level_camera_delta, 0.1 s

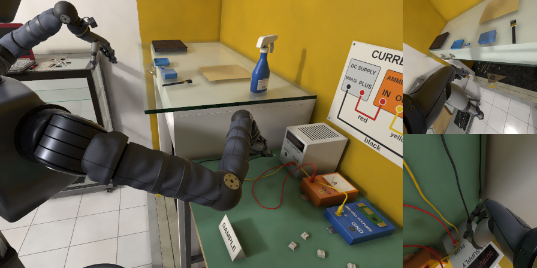R 274 541 734, 82 54 -19, -20 58 79, 1, tips 18 35 106, 18 57 108, 7 45 63, -10 42 56, -22 42 51. L -405 260 991, 0 100 0, -47 0 -88, 96, tips 15 12 123, 21 -106 124, 4 -106 125, -13 -107 122, -28 -104 102. Camera 599, 1 52 86, 100 -2 0

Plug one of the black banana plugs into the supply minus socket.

R517504505484501497499t502517490i504484490m500500500r500500500l500500500 L500500500500500500500
